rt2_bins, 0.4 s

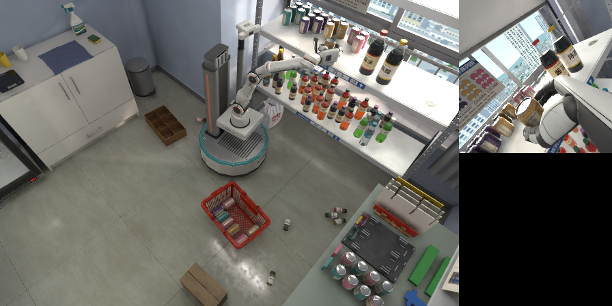R 508 313 1217, -42 87 -26, 90 43 -2, 59, tips 21 26 176, 33 106 178, 9 107 178, -15 61 79, -31 59 72. Base. Camera 944 -1417 2333, -34 48 -81, 82 58 1

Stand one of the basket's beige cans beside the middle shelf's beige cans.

0 139 189 119 128 128 128 172 128 128 128 128 128 128 128 128 128 128 128 128 128 128 128 128 128 128
